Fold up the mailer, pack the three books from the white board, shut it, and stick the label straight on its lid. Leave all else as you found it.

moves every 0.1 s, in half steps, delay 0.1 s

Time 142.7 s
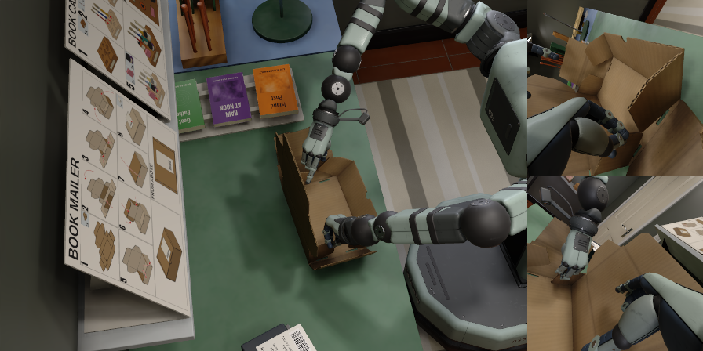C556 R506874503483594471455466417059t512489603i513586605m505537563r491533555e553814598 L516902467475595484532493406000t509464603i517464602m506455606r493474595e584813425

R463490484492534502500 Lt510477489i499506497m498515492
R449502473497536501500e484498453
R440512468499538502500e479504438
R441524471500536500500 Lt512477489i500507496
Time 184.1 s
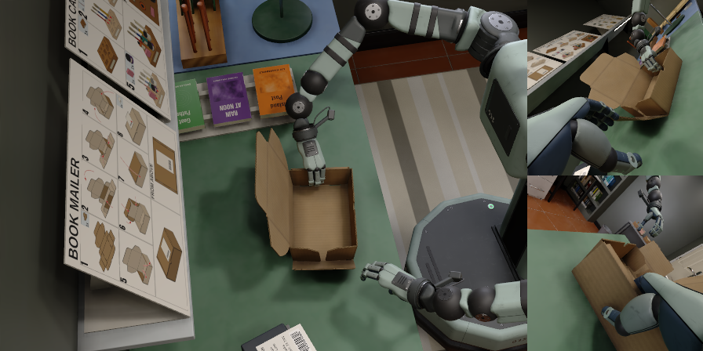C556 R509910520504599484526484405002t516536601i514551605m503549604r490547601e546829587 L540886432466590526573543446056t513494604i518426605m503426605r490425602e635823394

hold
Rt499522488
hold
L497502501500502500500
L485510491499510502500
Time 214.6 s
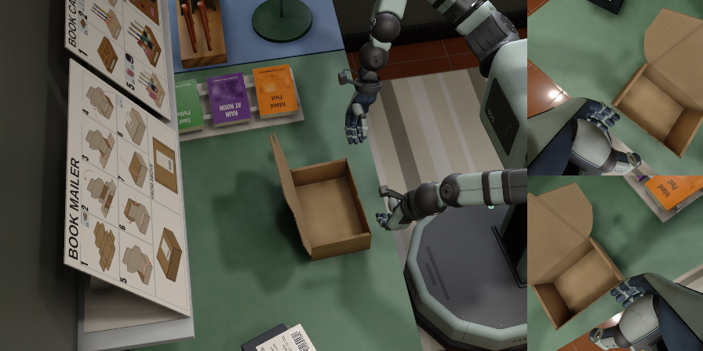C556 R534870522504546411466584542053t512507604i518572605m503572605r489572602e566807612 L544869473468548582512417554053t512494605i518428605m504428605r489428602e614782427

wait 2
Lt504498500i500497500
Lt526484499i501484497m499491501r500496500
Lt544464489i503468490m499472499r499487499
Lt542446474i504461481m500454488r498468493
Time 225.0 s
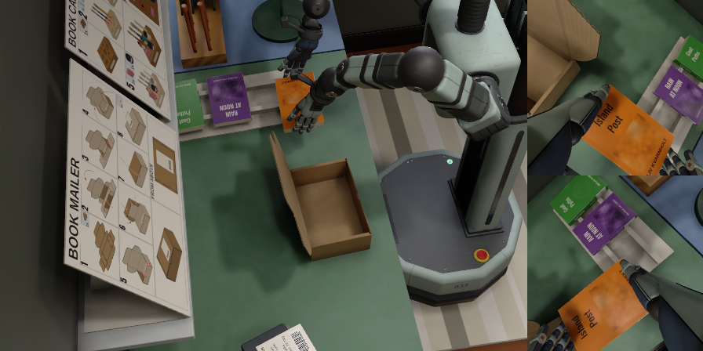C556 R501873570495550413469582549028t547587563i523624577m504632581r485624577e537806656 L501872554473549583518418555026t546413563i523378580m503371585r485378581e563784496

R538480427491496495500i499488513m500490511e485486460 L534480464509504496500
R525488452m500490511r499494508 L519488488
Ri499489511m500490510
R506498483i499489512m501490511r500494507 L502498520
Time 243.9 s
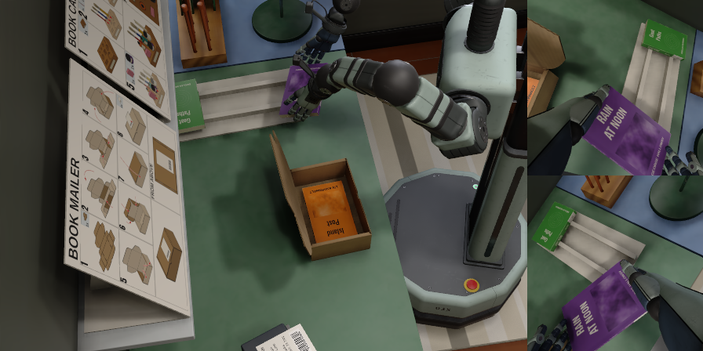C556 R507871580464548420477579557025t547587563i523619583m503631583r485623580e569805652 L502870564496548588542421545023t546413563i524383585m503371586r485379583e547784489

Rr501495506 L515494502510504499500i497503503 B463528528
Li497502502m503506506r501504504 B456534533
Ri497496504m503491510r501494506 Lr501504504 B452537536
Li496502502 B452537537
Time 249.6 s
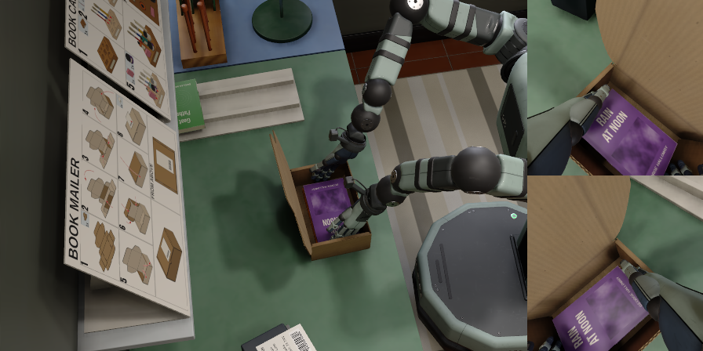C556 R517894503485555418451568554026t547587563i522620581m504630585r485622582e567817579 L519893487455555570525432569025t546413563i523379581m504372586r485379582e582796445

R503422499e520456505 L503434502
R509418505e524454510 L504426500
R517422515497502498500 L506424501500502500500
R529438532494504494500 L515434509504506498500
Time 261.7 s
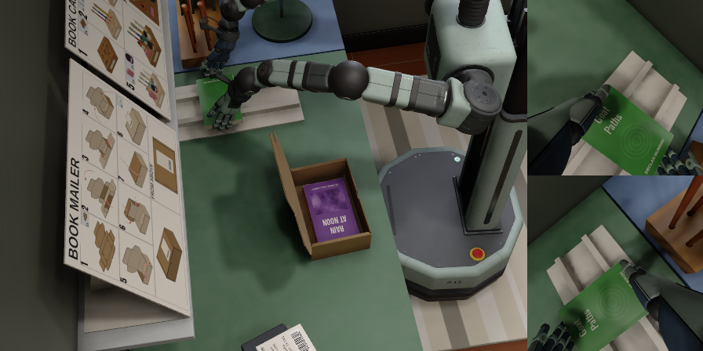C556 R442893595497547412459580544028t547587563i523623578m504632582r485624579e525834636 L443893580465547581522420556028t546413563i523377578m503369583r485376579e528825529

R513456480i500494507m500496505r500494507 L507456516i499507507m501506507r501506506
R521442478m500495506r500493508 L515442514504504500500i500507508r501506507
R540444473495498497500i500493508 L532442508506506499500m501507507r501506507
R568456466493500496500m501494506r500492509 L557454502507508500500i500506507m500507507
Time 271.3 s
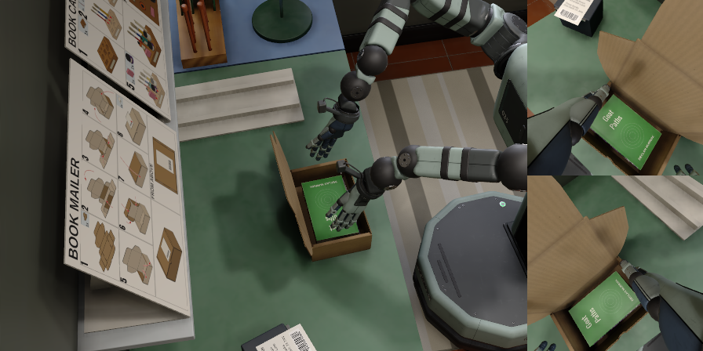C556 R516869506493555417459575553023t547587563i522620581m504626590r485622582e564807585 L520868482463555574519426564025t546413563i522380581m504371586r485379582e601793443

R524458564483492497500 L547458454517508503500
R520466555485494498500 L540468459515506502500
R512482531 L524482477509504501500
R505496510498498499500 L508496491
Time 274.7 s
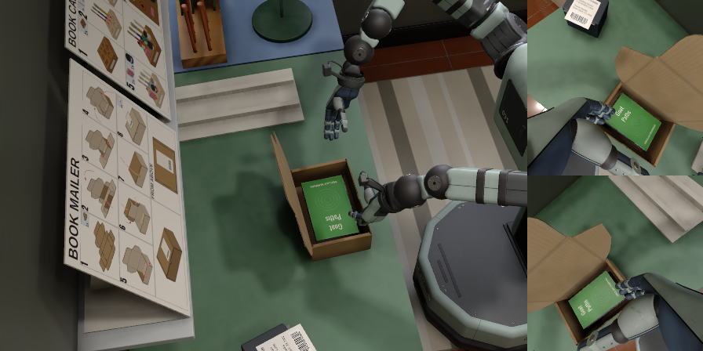C556 R521860519499546411458581542081t515492604i518589604m504589605r489590602e572807605 L529859473466545582523419554081t513510603i517414605m503411605r489411602e615791427

R499488494517482515500t499511500i500490501m500490500r500490500 L484502476493522512500t500490501i500511500m500510500r500510500
R498486492520480517500t500510500i500490500m500489500r500490500 L479500473491526515500t500489500i500511500m500511500r500511500
R498484492521478520500t500509500i500490500m500489500r500489500 L477500472491530518500t500489500i500511500m500511500r500511500
R498484492521476520500t500510500i500489500m500489500r500489500 L477500472492530516500t500489500i500511500m500511500r500511500
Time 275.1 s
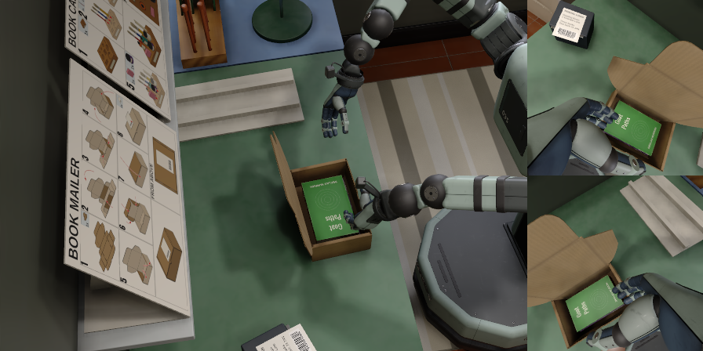C556 R520858518504555416446572544062t513504605i517578606m504579605r489579602e572803601 L526859469475547585538424553062t513499605i517427605m503422605r489421602e614792427

R497484493522476518500t500510500i500490500m500489500r500489500 L478500470491530515500t500489500i500505500m500511500r500511500
R497484493520478517500t500501500i500500499m500499500r500495500 L479500473490530517500t500495500i500504500m500505500r500505500
R498484492519478519500t501512498i500494499m500496499r500495500 L479500473491530518500t500496500m500505500r500505500
R498484492521478520500t500500499i500497500m500497500r500498500 L479498473492528516500t500497500r500503500
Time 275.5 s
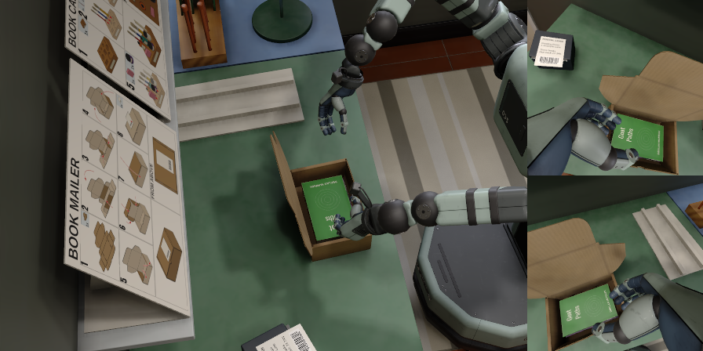C556 R519854517510569429428555543042t513513605i517568605m504568605r489566602e574796593 L520859462490551585560435546039t513487604i517436605m503435605r489434602e610796425

R497484493521476520500t500502500i500495500m500495500r500497500e508482468 L479498473491528515500t500498500i500501500m500501500
R498484492521476520500t500505499i500497500m500498500e509484470 L478500475490530517500t501488498i500507499m500503499
R500484493521478520500t501519496i500491499m500496499 L478500475490530517500t500498500i501500500m500501500
R500484493521478520500t499500500i500499500m500499500 L478498475491530518500
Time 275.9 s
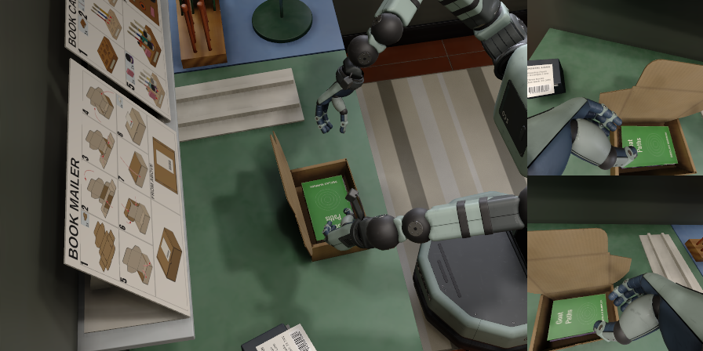C556 R518851515511581442415537536031t513520604i517562605m504563605r489563602e576792587 L515859456502556583577446535029t513481604i517441605m503438605r489437602e605801426

R500484493519478519500t499493501 L481498474492530516500m500499501
R500486493519478519500 L480500476491528515500i500499500
R497486493522476518500 L478500475491528515500
R497486493522476518500 L478498475492530516500
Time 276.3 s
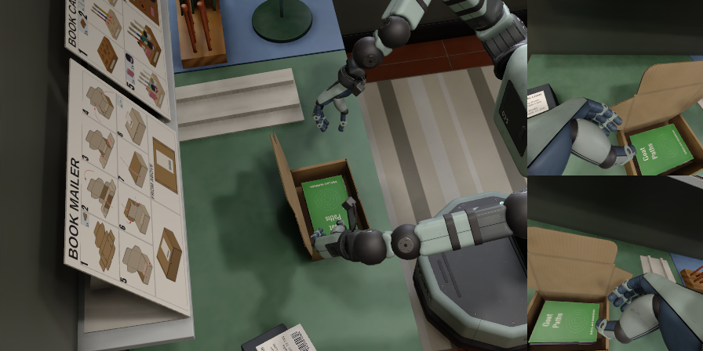C556 R517848514507590457405520526032t512518604i517562605m504562605r489563602e579788581 L511858450513562577588458520033t513483604i518438605m503437605r489437602e599807426

R500486493521478520500 L483500478492526516500
R500486493521478520500 L487500483493520512500
R500484493519478519500 L495500492496512507500
R498484492519478519500 L500500500
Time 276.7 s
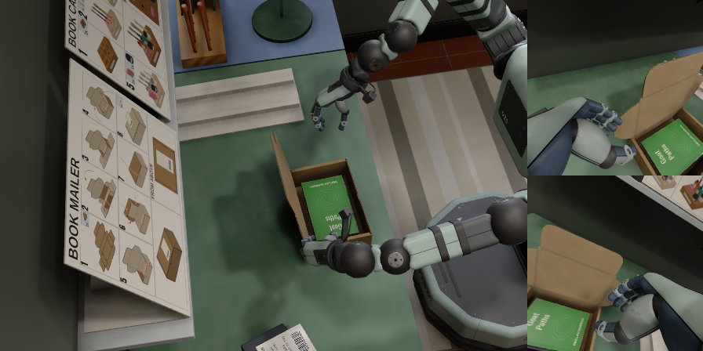C556 R516844513501596473401504511033t512517604i517562605m504562605r489563602e582785577 L507858445519568571594467506033t513483604i518438605m503437605r489437602e595814427

R496486491519476519500
R493486489521476520500
R488488485521478520500
R482488480519478519500
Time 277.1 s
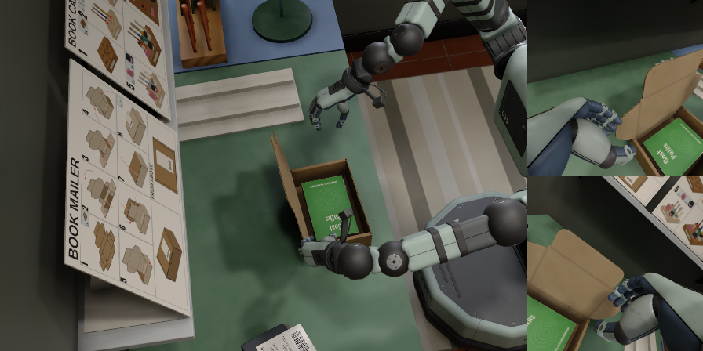C556 R514841511492599485400492495033t512517604i517562605m504562605r489563602e584784573 L507858445520568571595468505033t513483604i518438605m503437605r489437602e595814427

R464490466515484514500
R444494454509490508500
R431500444504494505500
R425502442
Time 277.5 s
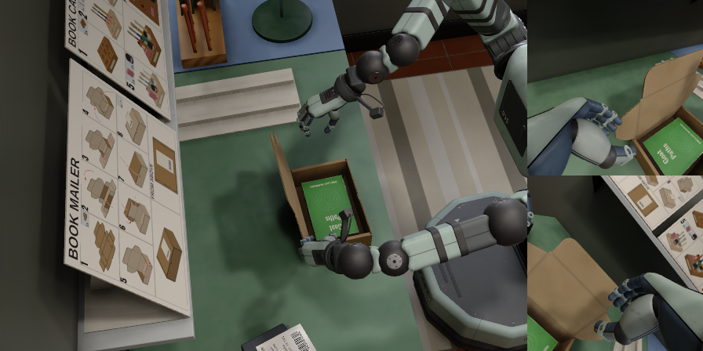C556 R504839503484599495403483481033t512517604i517562605m504562605r489563602e581787559 L507858445520568571594468505033t513483604i518438605m503437605r489437602e595814427

R435502449
R450502460
R471500478
hold
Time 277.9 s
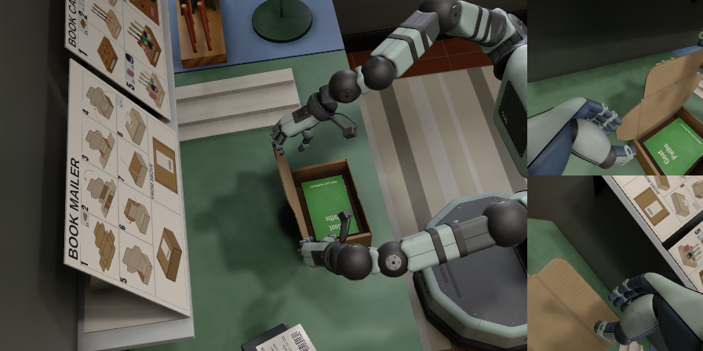C556 R490839492483598496404483480033t512517604i517562605m504562605r489563602e576797544 L507858445520568571594468505033t513483604i518438605m503437605r489437602e595814427

hold
hold
hold
hold
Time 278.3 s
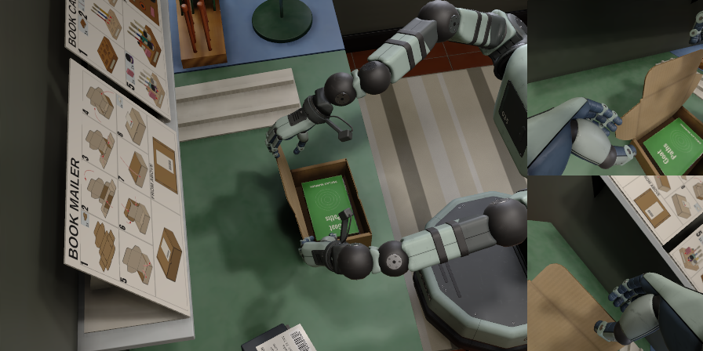C556 R490838492483598495404482480033t512517604i517562605m504562605r489563602e576797544 L507858445519568571594468505033t513483604i518438605m503437605r489437602e595814427

R502504504
R503504507 L501502506
hold
hold
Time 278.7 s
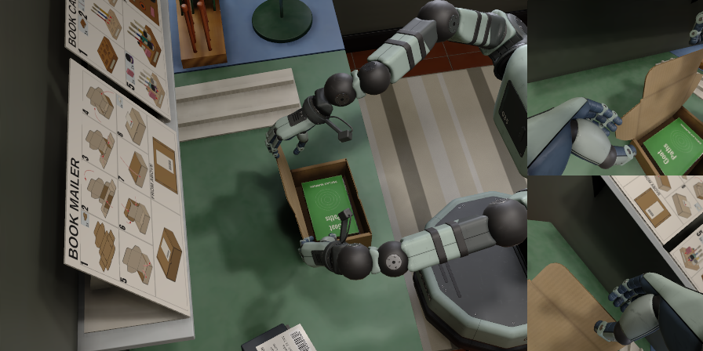C556 R490839492483598496404482480033t512517604i517562605m504562605r489563602e576797545 L507858445520568571594468505033t513483604i518438605m503437605r489437602e595814427

hold
R491516504t500501500i500499500m500499500r500499500
R481532505t500504500i500496500m500496500r500495500
R481540505t501509499m500498500r500496500
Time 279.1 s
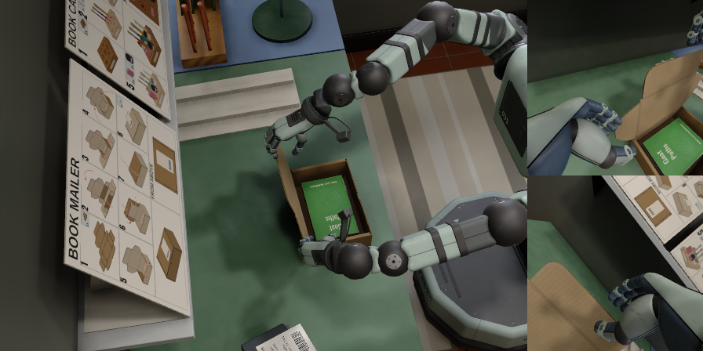C556 R488842492483598496404482480031t512518604i517561605m504561605r489561602e575800544 L507858446519568571594468505033t513483604i518438605m503437605r489437602e594814427

R487534502t500501500i501500500r500499500
R494530501t500501500i500499500m500499500r500499500
R501526503t501511498i500493499m500495499
R501518506t500499500i500499500m500499500
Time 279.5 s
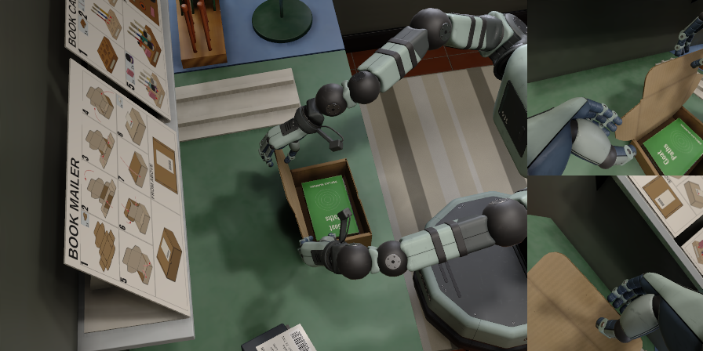C556 R485848492483598496404482480022t513523604i518557605m504559605r489559602e573802544 L507858446520568571594468505033t513483604i518438605m503437605r489437602e594814427

Rt500504500i500498500m500498500
Rt499494501i500503500m500501500
Ri500502500
hold
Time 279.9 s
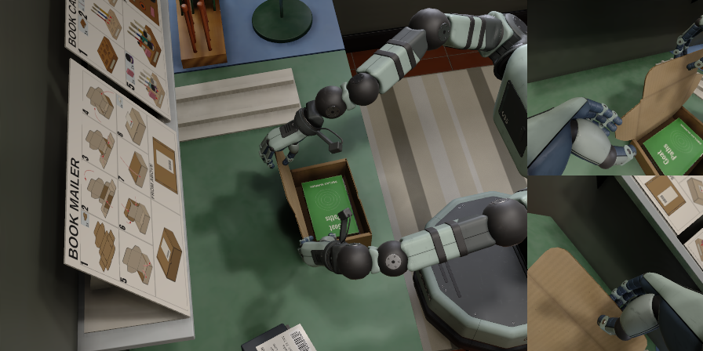C556 R485849492483598495404482480022t512522604i518557605m504558605r489558602e572803544 L507858446520568571594468505033t513483604i518438605m503437605r489437602e594814427

hold
hold
R502500504
hold
R505500503
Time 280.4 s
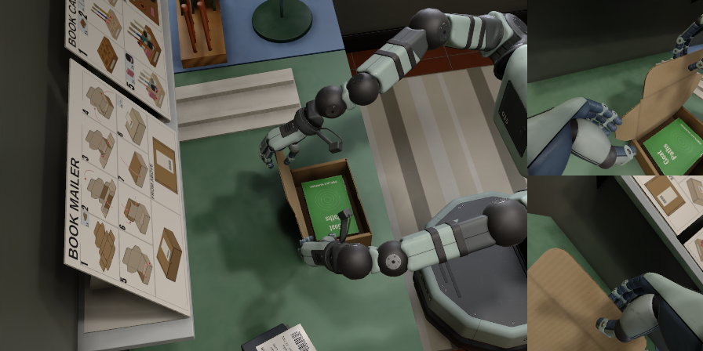C556 R485849492482598495404482480025t512521604i518558605m504558605r489558602e572803544 L507858446520568571594468505033t513483604i518438605m503437605r489437602e594814427

hold
hold
Rt500503500i500498500m500498500r500497500
Rt500505500i500497500m500496500r500495500
R502502504i500497500r500495500
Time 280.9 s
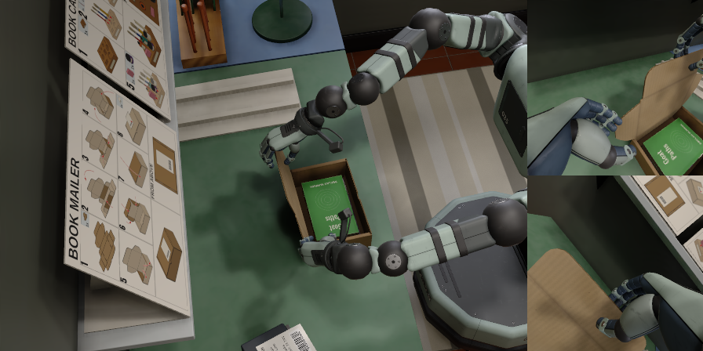C556 R485849492483598495404482480021t512523604i518557605m504556605r489556602e572802544 L507858446520568571594468505033t513483604i518438605m503437605r489437602e594814427

Rt500504500i500496500m500496500r500495500
Rt500504500m500496500r500495500
Ri500496500m500496500r500495500
Rt500504500i500496500m500496500r500495500
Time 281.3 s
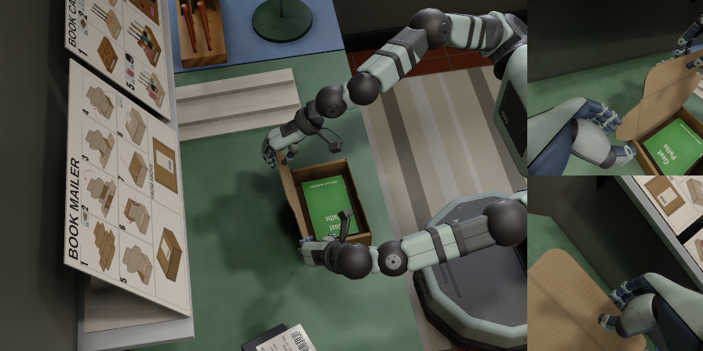C556 R485849492483598495404482480011t512528604i518552605m504551605r489550602e572803544 L507858446520568571594468505033t513483604i518438605m503437605r489437602e594814427

Rt500504500i500496500m500496500r500495500
Rt500504500i500496500m500496500r500495500
Rt500504500i500496500m500496500r500495500
Rt500499500i500496500m500496500r500499500
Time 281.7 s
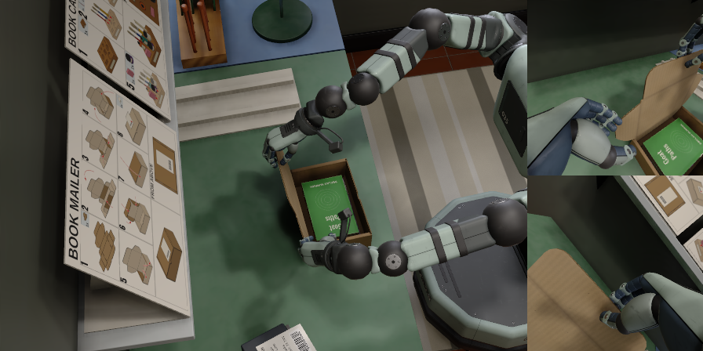C556 R485849492483598495404482480004t512531605i518548605m504547605r489546603e572803544 L507858446520568571594468505033t513483604i518438605m503437605r489437602e594814427

Rt500499500i500496500m500496500
Ri500496500m500496500
Rt501506498i500499499m500500499r500498499
Rt502515495i499495497m500499498r501497499
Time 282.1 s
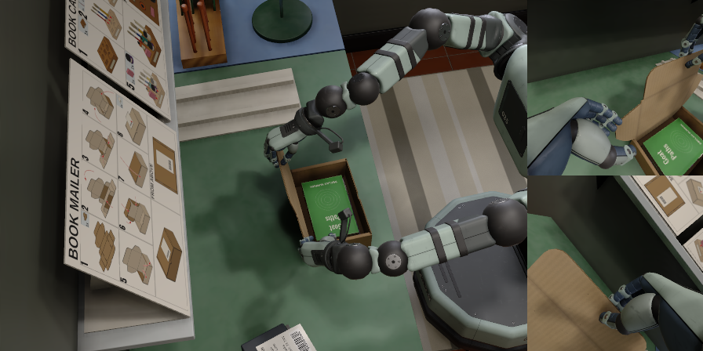C556 R485848492483598495404482480001t512530605i518544605m504544605r489545603e572803544 L507858446520568571594468505033t513483604i518438605m503437605r489437602e594814427

Rt502522491i499492495m500497497r501496498
R506502506498502508500t502521491i499490495m500495497
R510500506496502521500t502519492
R516500508495500532500m500494497e502474539
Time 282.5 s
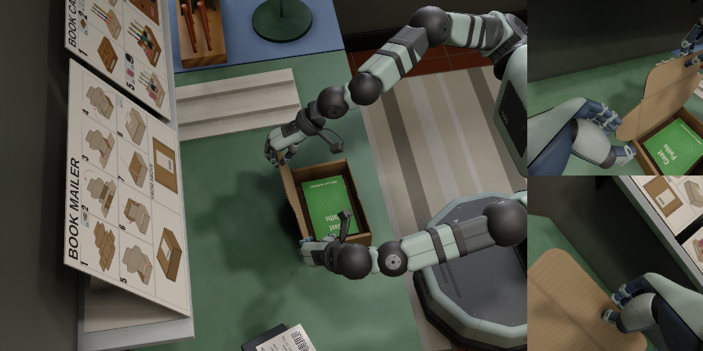C556 R486849492476597495405475481000t512533604i517544604m504545605r490546603e573800547 L506858445520568571594468505033t513483604i518438605m503437605r489437602e594814427

R519500507491500537500i500490496
R519502507491502537500
R517502506491502537500
R517506506491500537500
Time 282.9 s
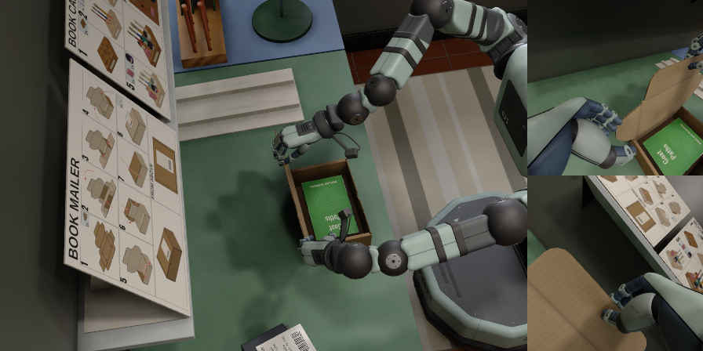C556 R489849493451587489415450483000t513533604i518545605m503545605r490546603e574796553 L507858446520568571594468505033t513483604i518438605m503437605r489437602e594814427

R517508506492500535500
R520512505492502535500
R520516505491502537500
R519522507491502537500
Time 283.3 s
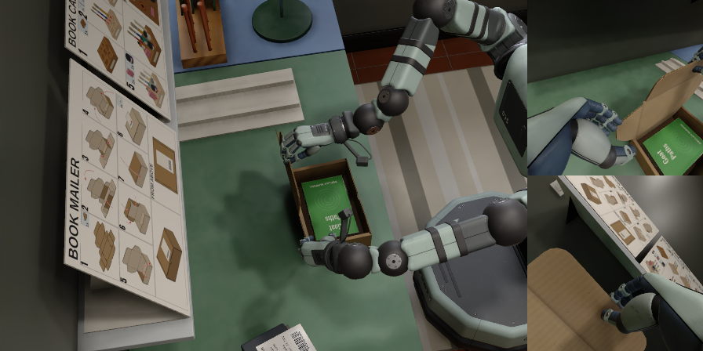C556 R492849493430570485431429486000t512533604i519546605m503545605r489547603e575796551 L507858446519568571594468505033t513483604i518438605m503437605r489437602e594814427

R517532506492502535500
R516542508492502535500t502517493i498487494r501493497
R515550509492502535500
R512556507493502534500t502515494m501491496r501492496e446602485
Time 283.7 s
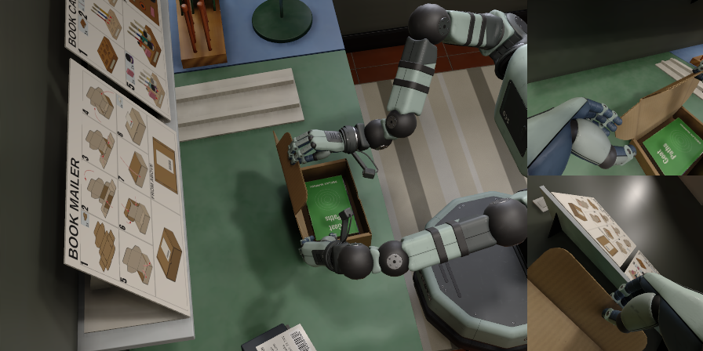C556 R495852494416551481450414490000t513535603i518545605m503546605r489547603e572802546 L507858445519568571595468505033t513483604i518438605m503437605r489437602e594814427

R509562508495502532500e436628505
R501568510495502527500e447624514
R493568507495502523500t502517493i500490496m500493497r500496498e471598501
R493552507497504517500e489562495
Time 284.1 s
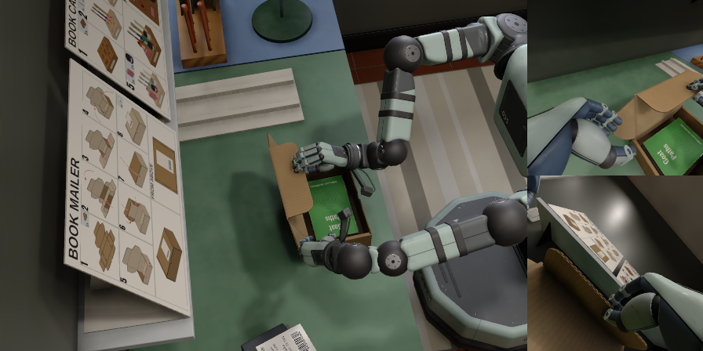C556 R496864494407528479472404494000t513533604i517543604m503545605r490544601e559830547 L506858446520568571594468505033t513483604i518438605m503437605r489437602e594814427

R499530506
hold
hold
hold
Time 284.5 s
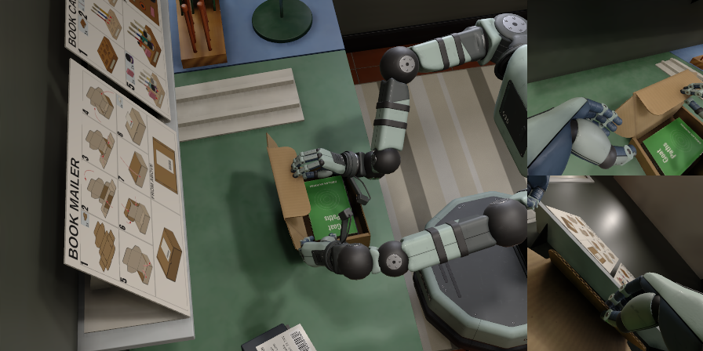C556 R496866493405524479477403495000t512533604i517544604m503546605r489544601e558834546 L507858445519568571595468505033t513483604i518438605m503437605r489437602e594814427

Rt502519492i499491497m501492496r501498499
R499512506e499480509
Re499472516
Re498472518
R501510506500500496500e501474514
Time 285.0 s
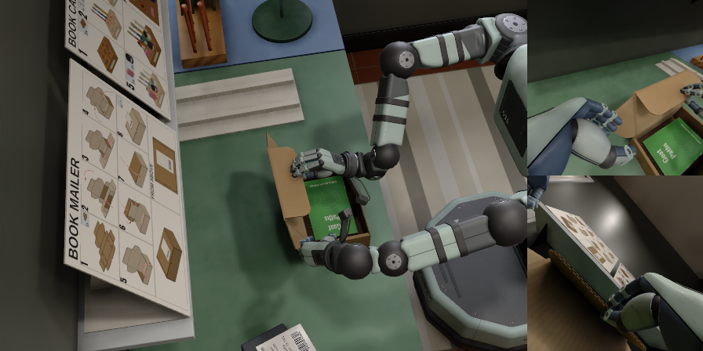C556 R496866494405523479477403495000t512533604i516544605m503546605r490545602e558831549 L507858446520568571594468505033t513483604i518438605m503437605r489437602e594814427

R500510504e502474513
Re503476511
hold
Re502482508
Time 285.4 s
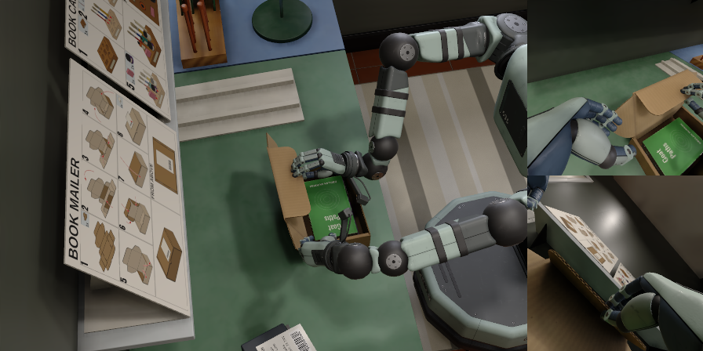C556 R496866494405524479477403495000t512533604i516544605m503546605r490545602e558827551 L507858446520568571594468505033t513483604i518438605m503437605r489437602e594814427

hold
Re503484507
hold
R501510503i500490495m501491495r500499500
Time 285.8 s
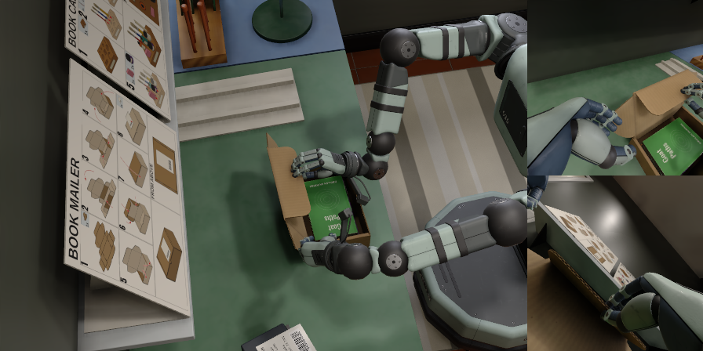C556 R496866494405524480477403496000t512533604i516544605m503546605r490545602e558824552 L507858445519568571594468505033t513483604i518438605m503437605r489437602e594814427

hold
hold
Re503492502
Re505496491
R499510502
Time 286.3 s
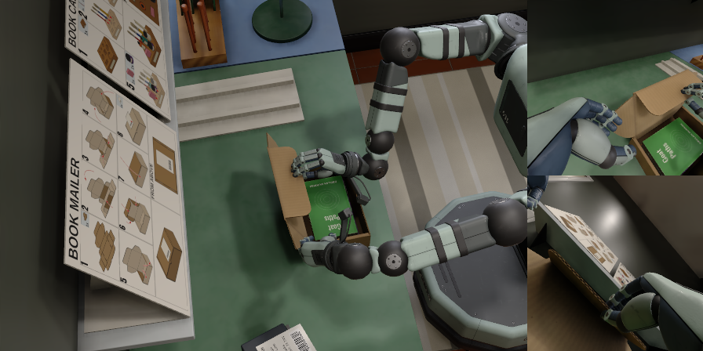C556 R496866494405524480476403496000t512533604i516544604m503546605r490545602e559824551 L507858446520568571594468505033t513483604i518438605m503437605r489437602e594814427

Rt501516493i500492496m501492496r500498499e500510493
R502508501501498498500t500507498i500497499m500496499r500499500
R503506499t500499500i500500501m500501500r500501500
R503502499i500501500
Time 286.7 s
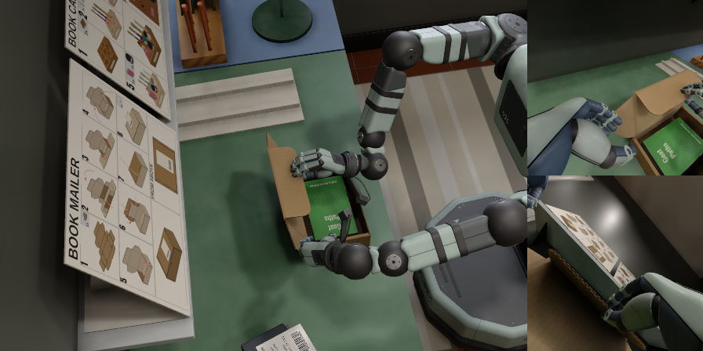C556 R495866494405524480476403496000t512533604i516545604m503547605r489545602e559825549 L507858445520568571594468505033t513483604i518438605m503437605r489437602e594814427

R503498499t500499500m500501500r500501500
R501498498t500499500i500500499m500501500r500501500
R503498499501498498500t500498500i500502500m500503500r500502500
R515496509504488493500t500494500i500506500m500507500r500505500
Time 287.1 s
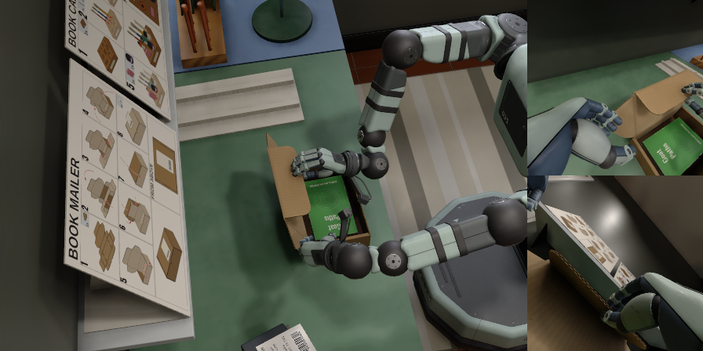C556 R496866494405525480475403495004t512531604i516547605m503549605r489548602e559823550 L507858446520568571594468505033t513483604i518438605m503437605r489437602e594814427

R532492524506476487500t501491500i500511500m500511500r500510499
R543492533506470483500t501488500i501515499m500511500r500516499
R545494537507468481500t500490500i502515499m500508500r501514499
R540494541510468480500i502511499r501510499
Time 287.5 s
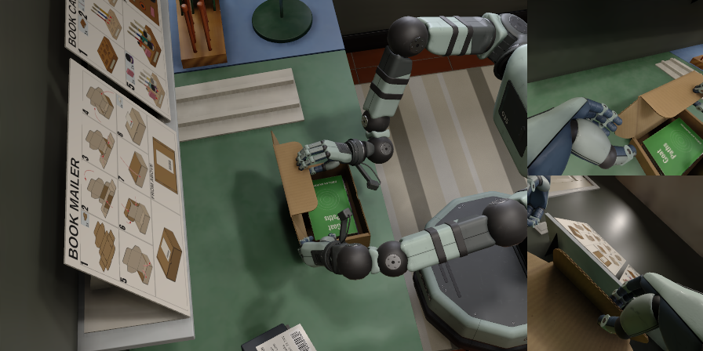C556 R502864498413536466467407487027t513521605i517561605m503561605r489561602e566808549 L507858446520568571594468505033t513483604i518438605m503437605r489437602e594814427

R534494544511472479500t500497500i501502501m501501500r500501500e564446445
R520490548513480475500i500496501r500497501e544454485
R506484551517486473500i499494501e521442553
R497482555520490472500m500498499e519430591
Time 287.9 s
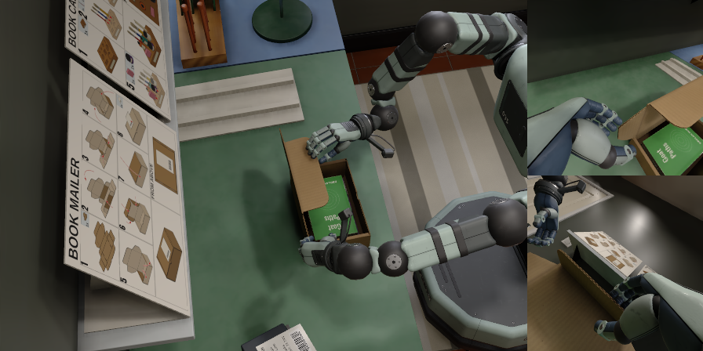C556 R508862507428553455455415472035t512517604i518565605m504564606r490564602e577797545 L507858445520568571594468505033t513483604i518438605m503437605r489437602e594814427

R491484556520492472500m500498500e532434581
R491484553521494470500i500498500e545444553
R490486550522494469500
R488486547520496468500
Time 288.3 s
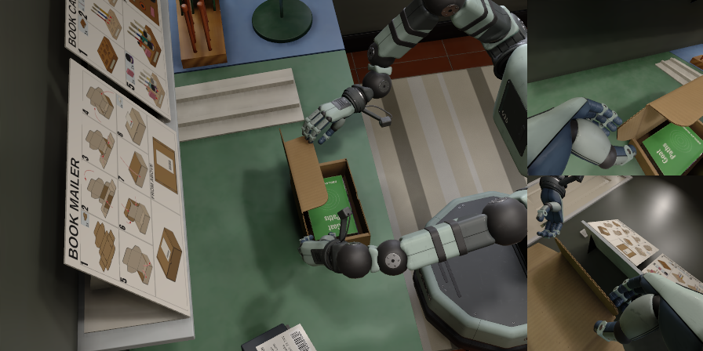C556 R507859518444573460440432458034t512516605i517563605m504562605r490563602e584785557 L507858446520568571594468505033t513483604i518438605m503437605r489437602e594814427

R483488543515496467500
R480492537509498466500
R474496531503500464500
R472500523499502464500
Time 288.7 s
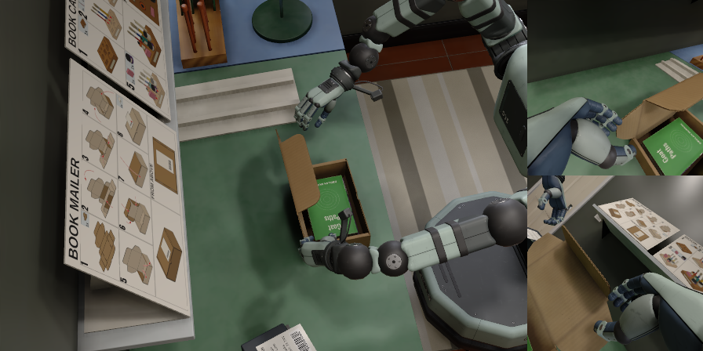C556 R504857527465588466426452452033t512516605i518562605m504562605r490563602e586783561 L507858446520568571594468505033t513483604i518438605m503437605r489437602e594814427

R471502517494504464500
R471504513490504466500
R470506510489504468500
R471508508489506468500
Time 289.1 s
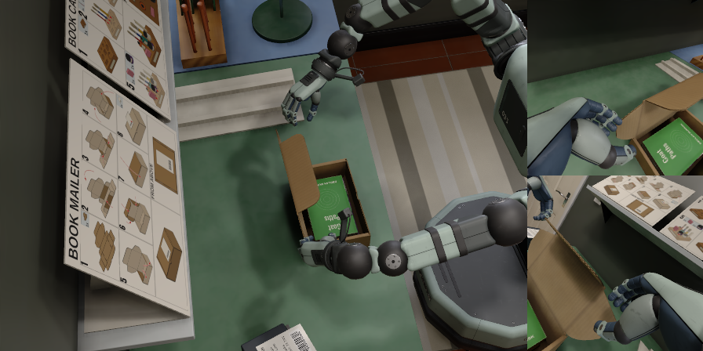C556 R499857529486592463416469455033t512516605i518562605m504562605r490563602e582785566 L507858446520568571594468505033t513483604i518438605m503437605r489437602e594814427

R471508508488506467500
R470506510488506467500
R469506509488506467500
R470508507488506467500
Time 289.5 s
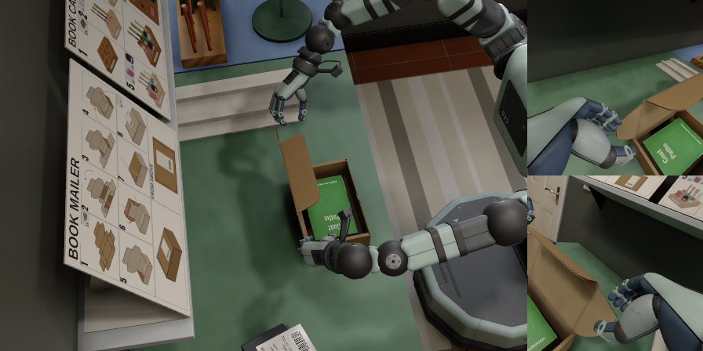C556 R493858531507589455409487461033t512516605i518562605m504562605r490563602e573793572 L507858446519568571594468505033t513483604i518438605m503437605r489437602e594814427

R470508510488506467500
R470508510488506467500
R470508510488506467500
R475508510490506470500
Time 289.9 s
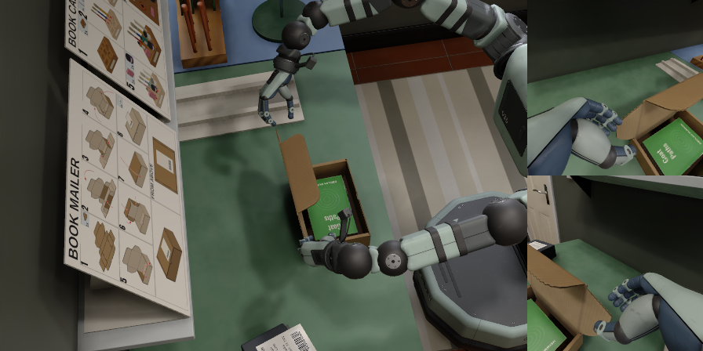C556 R485860532529579446407510465033t512516605i518562605m504562605r490563602e561811581 L506858446519568571594468505033t513483604i518438605m503437605r489437602e594814427

R481508512491506476500
R491504506494504487500
R501502503
hold
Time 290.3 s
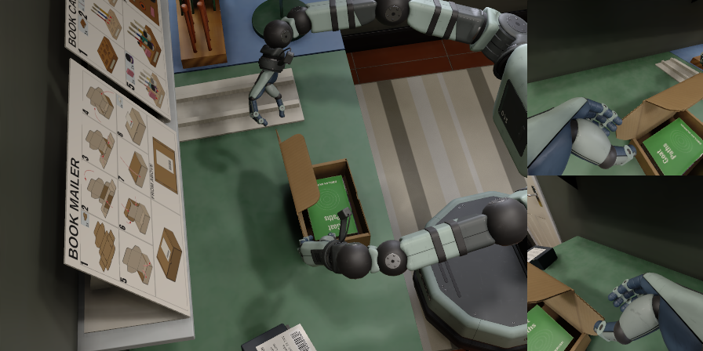C556 R481861533538571440408522467033t512516605i518562605m504562605r490563602e557822582 L506858446520568571594468505033t513483604i518438605m503437605r489437602e595814427

hold
hold
hold
R506502499
R508502495
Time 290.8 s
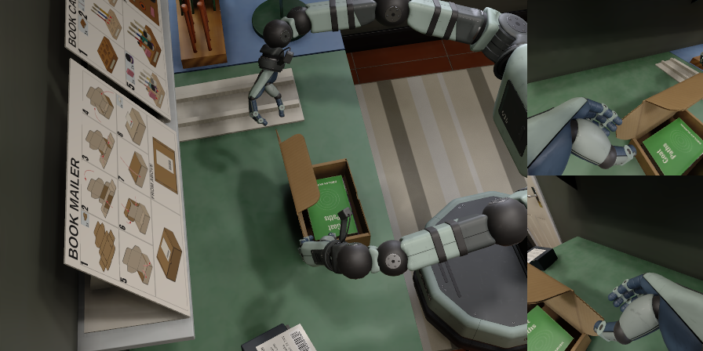C556 R481861533538571440408522467033t512516605i518562605m504562605r490563602e557822582 L506858446520568571594468505033t513483604i518438605m503437605r489437602e595814427

hold
hold
hold
R499508497502506497500t500502500i500498500m500498500r500498500 L481506500498498503500t500498500i500502500m500503500r500502500
